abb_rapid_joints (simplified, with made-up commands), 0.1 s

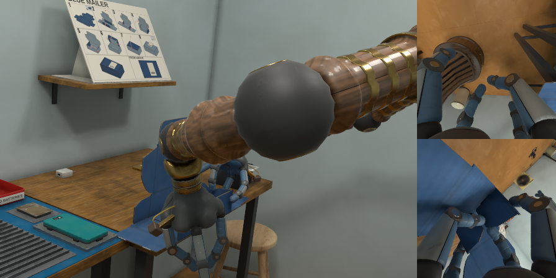R joints 53 59 -98 86 108 -54 -71, 688 -75 849, 1 79 -62, 2 62 79, 11, tips 0 -18 171, 75 3 180, 1 14 166, -87 1 182. L joints 74 79 -115 115 85 -71 -101, 491 324 839, -16 -23 -96, 77 58 -27, 11, tips 0 15 179, 99 0 182, 0 -15 179, -98 0 182. Torso joints 373. Base. Camera 78 1113 1309, 47 -86 -21, -86 -50 11
T_ROB_R: MoveAbsJ [52.8,58.6,-98.3,85.8,108.2,-54.1,-71.4], v10, fine, tool0;
T_ROB_R: g_MoveTo 11.5;
T_ROB_R: Set_thumb [0.0,-17.6,170.8];
T_ROB_R: Set_index [75.3,2.8,180.2];
T_ROB_R: Set_middle [1.1,13.5,166.4];
T_ROB_R: Set_ring [-86.5,1.2,182.2];
T_ROB_L: MoveAbsJ [73.8,78.6,-114.7,115.2,85.0,-70.6,-100.7], v10, fine, tool0;
T_ROB_L: g_MoveTo 10.9;
T_ROB_L: Set_thumb [0.0,15.4,179.2];
T_ROB_L: Set_index [99.0,-0.3,182.0];
T_ROB_L: Set_middle [-0.3,-15.2,179.2];
T_ROB_L: Set_ring [-98.4,0.2,182.1];
Set_torso [372.8];
Set_base [0.0,0.0,0.0];

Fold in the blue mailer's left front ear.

T_ROB_R: MoveAbsJ [53.1,58.3,-98.5,86.0,107.7,-53.4,-71.2], v20, fine, tool0;
T_ROB_R: g_MoveTo 8.8;
T_ROB_R: Set_thumb [2.0,-16.8,170.7];
T_ROB_R: Set_index [42.6,-2.2,176.1];
T_ROB_R: Set_middle [2.2,11.4,164.9];
T_ROB_R: Set_ring [-65.3,-1.8,182.5];
T_ROB_L: MoveAbsJ [72.7,78.0,-114.6,114.6,84.6,-70.5,-99.8], v60, fine, tool0;
T_ROB_L: g_MoveTo 11.0;
T_ROB_L: Set_thumb [0.0,15.2,179.1];
T_ROB_L: Set_index [113.0,-0.3,178.0];
T_ROB_L: Set_middle [-0.3,-15.0,179.3];
T_ROB_L: Set_ring [-112.4,0.2,178.1];
